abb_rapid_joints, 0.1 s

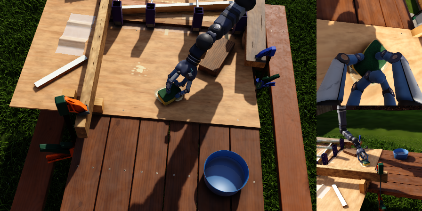R joints 39 -15 100 1 -42 100, 297 -242 23, 53 -44 -72, -72 -68 -12, 41, tips 0 -28 148, 31 0 147, 1 29 149, 21 0 94. Torso joints 430. Base. Camera 1251 -257 1381, -54 -3 -84, -9 100 2
MoveAbsJ [38.5,-14.8,100.2,0.9,-41.9,100.2], vmax, fine, tool0;
g_MoveTo 40.9;
Set_thumb [0.0,-28.1,147.8];
Set_index [31.2,0.1,146.9];
Set_middle [0.7,28.8,149.1];
Set_ring [20.7,0.0,94.3];
Set_torso [430.0];
Set_base [0.0,0.0,0.0];

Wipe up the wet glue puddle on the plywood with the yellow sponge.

MoveAbsJ [36.7,-16.0,101.0,0.7,-41.5,100.2], vmax, fine, tool0;
g_MoveTo 26.2;
Set_thumb [0.0,-23.4,147.1];
Set_index [31.0,0.0,146.9];
Set_middle [-0.5,21.3,146.5];
Set_ring [20.7,0.0,94.7];
